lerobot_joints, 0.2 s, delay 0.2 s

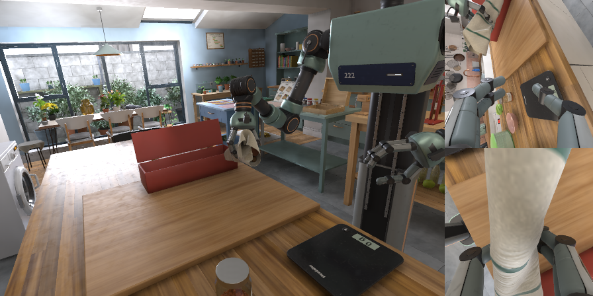R joints 11 16 118 30 -113 43, 476 -243 165, 22 21 -95, 87 -48 9, 18, tips 0 -16 142, 12 18 146, -12 20 146. L joints -36 38 141 56 -43 -25, 360 142 186, 55 -65 -52, -41 33 -85, 44, tips 0 31 146, 12 -30 147, -12 -30 147. Torso joints 896. Base. Camera 1006 386 463, -55 -78 -31, -80 59 -6
{"right_j1.pos": 11.2, "right_j2.pos": 15.5, "right_j3.pos": 118.0, "right_j4.pos": 30.1, "right_j5.pos": -113.0, "right_j6.pos": 42.9, "right_grip.pos": 14, "right_thumb_x.pos": 0.0, "right_thumb_y.pos": -15.5, "right_thumb_z.pos": 142.1, "right_index_x.pos": 11.5, "right_index_y.pos": 18.4, "right_index_z.pos": 146.2, "right_middle_x.pos": -11.5, "right_middle_y.pos": 20.4, "right_middle_z.pos": 146.5, "left_j1.pos": -36.1, "left_j2.pos": 38.1, "left_j3.pos": 141.4, "left_j4.pos": 55.9, "left_j5.pos": -43.4, "left_j6.pos": -24.6, "left_grip.pos": 35, "left_thumb_x.pos": 0.0, "left_thumb_y.pos": 31.2, "left_thumb_z.pos": 145.9, "left_index_x.pos": 11.5, "left_index_y.pos": -30.2, "left_index_z.pos": 146.7, "left_middle_x.pos": -11.5, "left_middle_y.pos": -30.4, "left_middle_z.pos": 146.7, "t1.pos": 895.7, "forward.pos": 0.0, "left.pos": 0.0, "turn_left.pos": 0.0}

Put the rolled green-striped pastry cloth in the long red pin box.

{"right_j1.pos": 15.0, "right_j2.pos": 23.6, "right_j3.pos": 115.8, "right_j4.pos": 35.5, "right_j5.pos": -113.0, "right_j6.pos": 62.2, "right_grip.pos": 0, "right_thumb_x.pos": 0.0, "right_thumb_y.pos": -3.3, "right_thumb_z.pos": 137.9, "right_index_x.pos": 11.5, "right_index_y.pos": 2.2, "right_index_z.pos": 141.1, "right_middle_x.pos": -11.5, "right_middle_y.pos": 3.0, "right_middle_z.pos": 140.7, "left_j1.pos": -36.2, "left_j2.pos": 38.2, "left_j3.pos": 141.4, "left_j4.pos": 55.9, "left_j5.pos": -43.4, "left_j6.pos": -24.6, "left_grip.pos": 35, "left_thumb_x.pos": 0.0, "left_thumb_y.pos": 31.3, "left_thumb_z.pos": 145.9, "left_index_x.pos": 11.5, "left_index_y.pos": -30.3, "left_index_z.pos": 146.6, "left_middle_x.pos": -11.5, "left_middle_y.pos": -30.1, "left_middle_z.pos": 146.6, "t1.pos": 895.8, "forward.pos": -0.1, "left.pos": 0.1, "turn_left.pos": 0.0}
